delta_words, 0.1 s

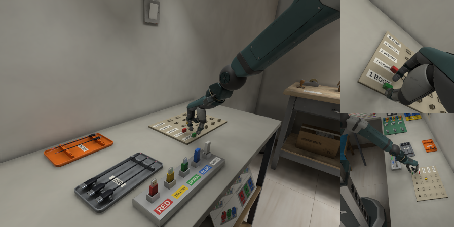R 104 291 634, 0 100 0, -60 0 80, 10, tips 15 29 124, 15 65 126, 7 44 74. Base. Camera 328, 2 35 94, 100 -5 0

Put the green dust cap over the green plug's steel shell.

R down 12 open 1t500500500i501501500m500500500 B500500500
